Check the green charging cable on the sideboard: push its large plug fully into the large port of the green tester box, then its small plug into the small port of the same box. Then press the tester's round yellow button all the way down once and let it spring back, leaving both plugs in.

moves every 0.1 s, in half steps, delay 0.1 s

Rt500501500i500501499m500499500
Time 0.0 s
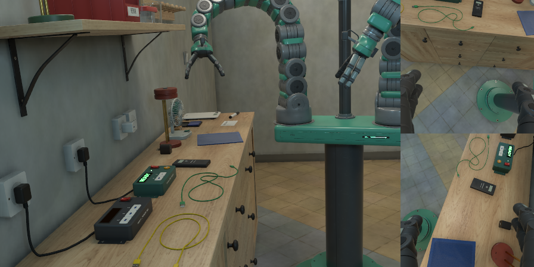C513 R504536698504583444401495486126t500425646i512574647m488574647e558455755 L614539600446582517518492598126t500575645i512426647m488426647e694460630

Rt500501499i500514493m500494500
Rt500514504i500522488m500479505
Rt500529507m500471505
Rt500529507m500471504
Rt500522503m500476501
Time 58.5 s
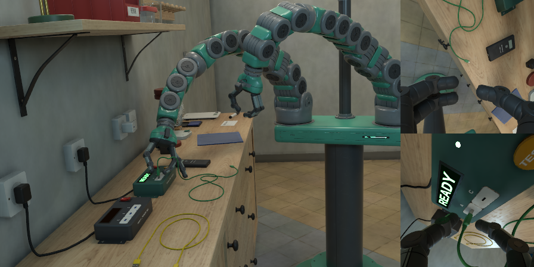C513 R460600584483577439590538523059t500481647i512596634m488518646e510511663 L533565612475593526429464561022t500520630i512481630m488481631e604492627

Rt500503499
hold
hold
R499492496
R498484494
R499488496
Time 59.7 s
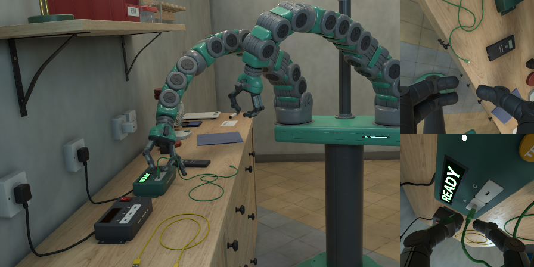C513 R460598583483577439590538523050t500487645i512596634m488514646e510510663 L533565612475593526429464561022t500520630i512481630m488481631e604492627

Rt500506498m500486492
Rt500509497m500481488
Rt500512495m500479487
R500500500t500515493
Rt500518491
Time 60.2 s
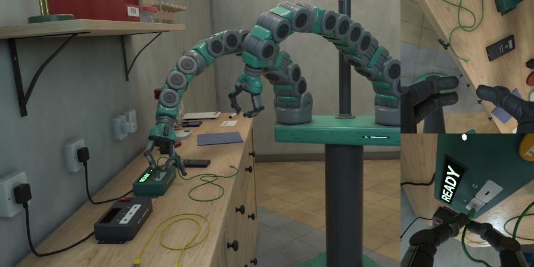C513 R460598583483577438590538523041t500493645i512596634m488506644e510510663 L533565612475593526429464561022t500520630i512481630m488481631e604492627

Rt500520489
hold
hold
hold
R500504500
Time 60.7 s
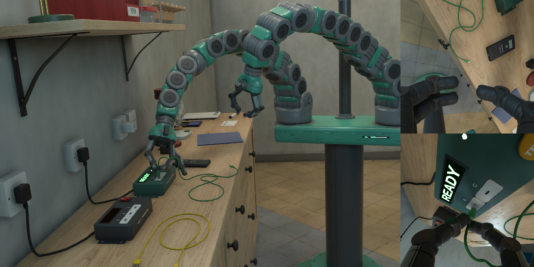C513 R460598583483577438590538523040t500495644i512596634m488508644e510510663 L533565612475593526429464561022t500520630i512481630m488481631e604492627

R499506498
R499508498
R499512498
R499514498
R499518498
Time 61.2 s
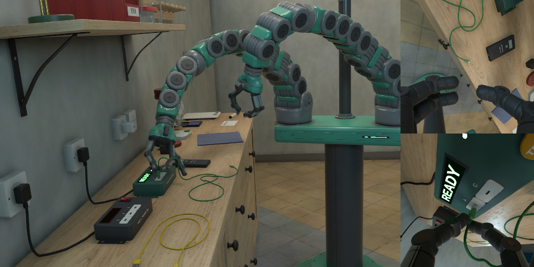C513 R460598583483577438589538523040t500495644i512596634m488508644e510510663 L533565612475593526429464561022t500520630i512481630m488481631e604492627

R499520498t500503497
R499522498t500504496
R500522500t500507494 L500500500
R500522500t500514491
R498524501t500518490
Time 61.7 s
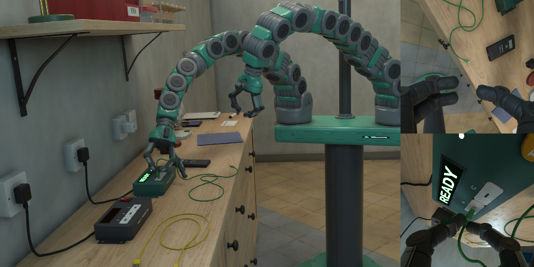C513 R460600582483576438589539523043t500490644i512596634m488505642e510511662 L533565612475593526429464561022t500520630i512481630m488481631e604492627

R498526501
R500528500
R499524498
hold
hold
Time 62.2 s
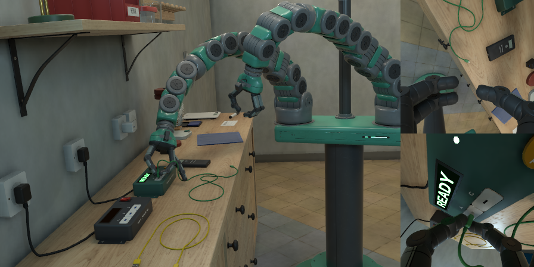C513 R460602582483577438589539523042t500492642i512596634m488507643e509513662 L533565612475593526429464561022t500520630i512481630m488481631e604492627

R498510501
R499506503
R501500502
R501498502
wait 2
Rt500505496m500491495
Rt500485500m500514500
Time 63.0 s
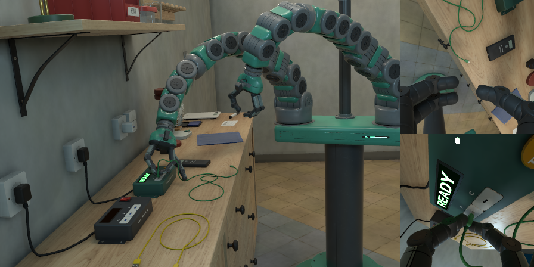C513 R460602583483577438590538523042t500493642i512596634m488508643e509513662 L533565612475593526429464561022t500520630i512481630m488481631e604492627

Rt500482499m500513499
Rt500482498m500513498
Rt500493501m500510501
Rt500502503m500503503
R500500500t500505504m500499504
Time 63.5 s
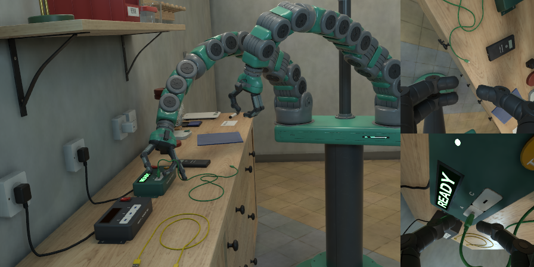C513 R460602583483577439590538523067t500475641i512596634m488521642e509512662 L533565612476593526429464561022t500520630i512481630m488481631e604492627

hold
hold
R500494500m500498501
R500488500
R501482502
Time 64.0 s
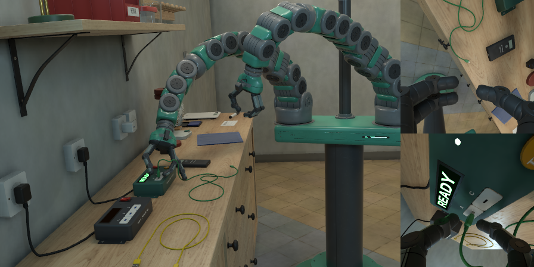C513 R460601583483577439590538523062t500479645i512596634m488520646e509512662 L533565612475593526429464561022t500520630i512481630m488481631e604492627

R501478502503498501500
R499474503506494506500
R498474501512486511500
R499476496518478515500
R497480497524472519500
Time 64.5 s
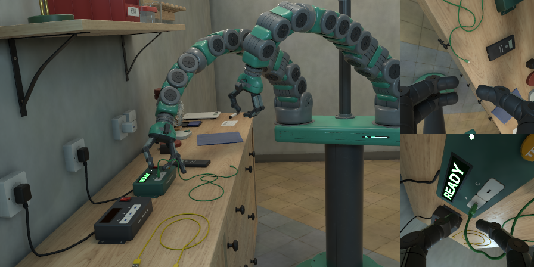C513 R460596583483579441587541529061t500479645i512596634m488520647e511508662 L533565612476593526429464561022t500520630i512481630m488481631e604492627

R499486496527466523500
R499490496527462525500
R499492496527460525500
R499496496527458525500
R499500496527458525500
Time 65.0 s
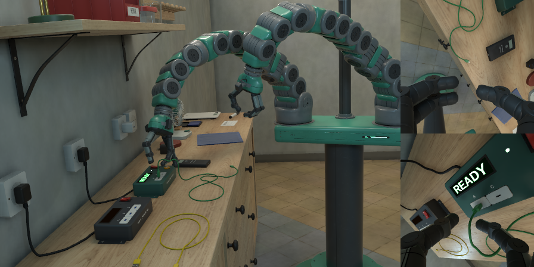C513 R459592583481588456563545564061t500479645i512596634m488520647e514506654 L533565612475593526429465561022t500520630i512481630m488481631e604492627

R498498494527458523500
R501502497527456523500
R500498494526456521500
R503502495528456520500
R501506496528456520500
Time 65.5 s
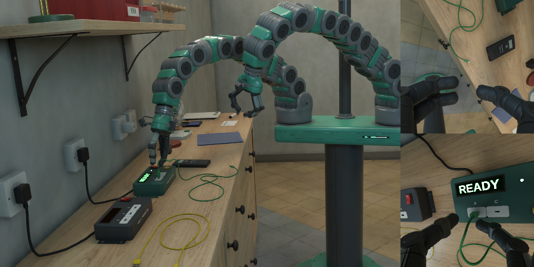C513 R459592582477593471522534591061t500479645i512596634m488520647e516509648 L533565612475593526429465561022t500520630i512481630m488481631e604492627

R503506495527456518500
R501506496527456518500
R502504493529454518500
R501508496529454516500
R503512495528454514500
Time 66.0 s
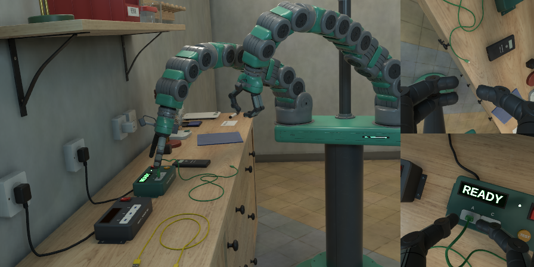C513 R459593581470594485478509597061t500479645i512596634m488520647e518516641 L533565612475593526429465561022t500520630i512481630m488481631e604492627

R503510497525452513500
R503510497522452509500
R499508498517456507500e496520501
R501508497514464504500
R502506499509474501500
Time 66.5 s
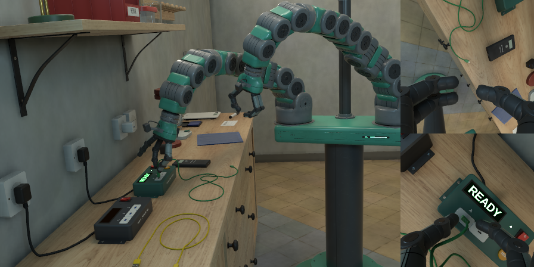C513 R460596580466593491440485578061t500479645i512596634m488520647e519522639 L533565612475593526429464561022t500520630i512481630m488481631e604492627

R500506500504488501500
hold
R500502500500500500500
hold
Rt500509500m500491500
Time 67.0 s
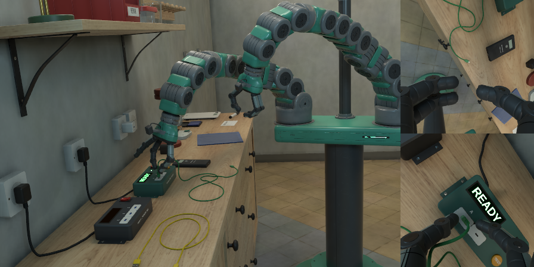C513 R460597580466594491431481570061t500479645i512596634m488520647e518524639 L533565612475593526429464561022t500520630i512481630m488481631e604492627

Rt500513499m500487499
Rm500488499
hold
hold
Rt500504500
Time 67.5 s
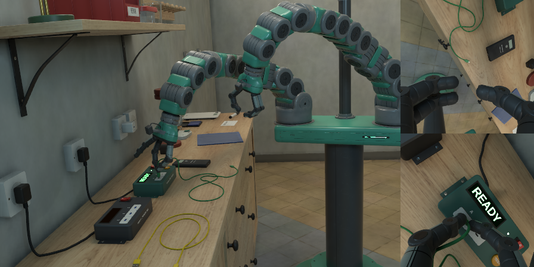C513 R460597580466594491431481570044t500491645i512596634m488507646e518524639 L533565612475593526429464561022t500520630i512481630m488481631e604492627

Rt500505500m500497499
Rt500507499m500496498
Rt500507498m500494497
Rt500508496m500493496
Rt500508495m500491495
Rt500507494m500490495
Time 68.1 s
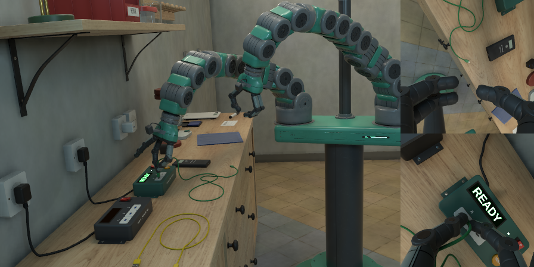C513 R460596580466594491431481570042t500493646i512596634m488508646e518524639 L533565612475593526429464561022t500520630i512481630m488481631e604492627

hold
R501500502
R501500502
R500502500
R500506500
R500508500t500502501m500498500
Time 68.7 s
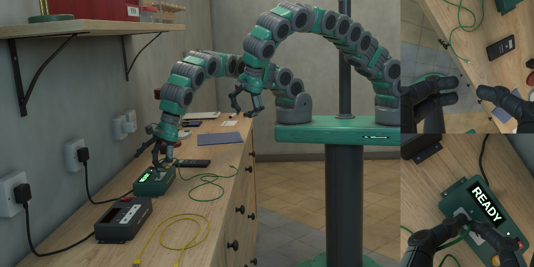C513 R460597580466594491431481570043t500491644i512596634m488507645e518524639 L533565612475593526429464561022t500520630i512481630m488481631e604492627

R498510501t500503501m500497500
R498514501t500505501m500496500
R498516501t500506500m500494499
R499520503t500507498m500492498
R497524503t500507497m500489497
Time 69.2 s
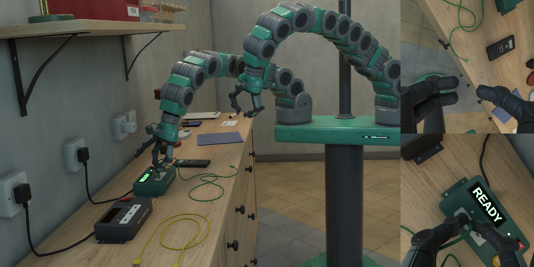C513 R460597580466593491431481570042t500493646i512596634m488509647e518524639 L533565612475593526429464561022t500520630i512481630m488481631e604492627

R497528503502500499500
R496530501
R496532501t500498499m500495498
R497530503t500498498m500493496
R497532503t500498497m500492496
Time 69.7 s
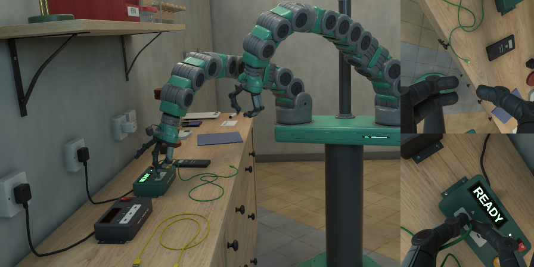C513 R460598580466593491431481569042t500493645i512596634m488508646e518524638 L533565612475593526429464561022t500520630i512481630m488481631e604492627

R499534503t500500498m500491497
R499536503t500503500
Rt500505502m500490501
R500502500500500500500
R500502500
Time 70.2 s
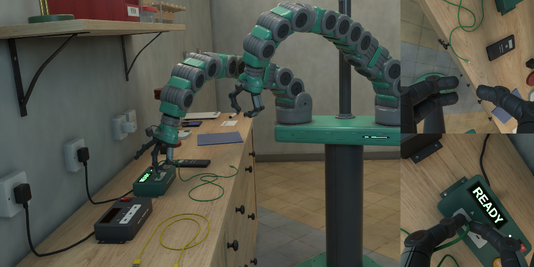C513 R460598580465593491431481569045t500490643i512596634m488507644e518525638 L533565612475593526429464561022t500520630i512481630m488481631e604492627

Rm500500499
R499508498t500505499m500502497
Rt500505500m500505497
Rm500502496
R498504501m500499497
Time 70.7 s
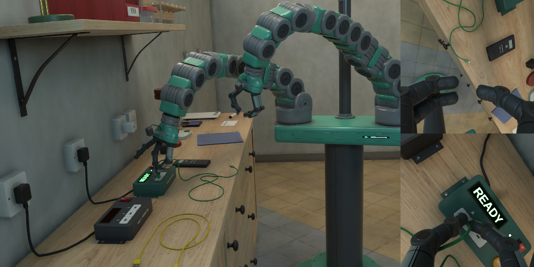C513 R460598580465593491431481569042t500493646i512596634m488508645e519524638 L533565612475593526429464561022t500520630i512481630m488481631e604492627

R498502501t500502501m500497500
R500500500t500503501m500497502 L500500500
hold
Rm500496502
Rt500498501
Rt500475503m500513499 L500500500
